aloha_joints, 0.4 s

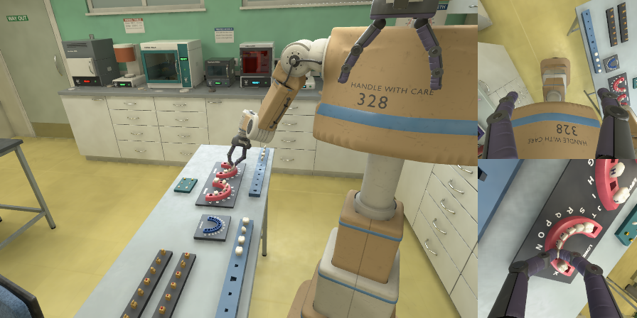R joints -1 25 146 71 17 -92 -119, -159 -629 48, 26 -23 -94, 73 -59 35, 0, tips 0 -8 144, 0 8 146. L joints 164 -18 -126 75 -21 81 -54, 281 -41 576, 0 0 -100, 0 -100 0, 126, tips 0 75 146, 0 -74 147. Torso joints 697. Base. Camera 839 -35 679, -77 -44 -46, -48 88 -3
[2.855, -0.316, -2.191, 1.302, -0.362, 1.410, -0.944, 1.00, 0.000, 0.075, 0.146, 0.000, -0.074, 0.147, -0.025, 0.439, 2.540, 1.243, 0.296, -1.598, -2.083, 0.00, 0.000, -0.008, 0.144, 0.000, 0.008, 0.146, 0.697, 0.000, 0.000, 0.000]

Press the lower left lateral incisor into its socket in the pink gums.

[2.854, -0.325, -2.190, 1.288, -0.362, 1.418, -0.941, 1.00, 0.000, 0.075, 0.146, 0.000, -0.074, 0.147, -0.031, 0.447, 2.562, 1.185, 0.284, -1.548, -2.086, 0.00, 0.000, 0.016, 0.131, 0.000, -0.029, 0.120, 0.697, 0.000, 0.000, 0.000]
